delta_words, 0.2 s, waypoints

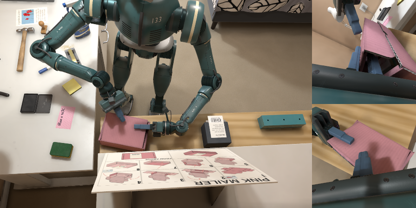R -69 1046 426, 43 71 -56, -79 0 -62, 0. L 0 1079 402, -100 6 3, 7 95 31, 18. Base. Camera 1223, 7 90 44, 100 -8 0

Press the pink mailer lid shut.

R left 1 down 7 tipaway 0 L right 15 up 1 near 3 cw 1 tipright 2 open 7 B500500500
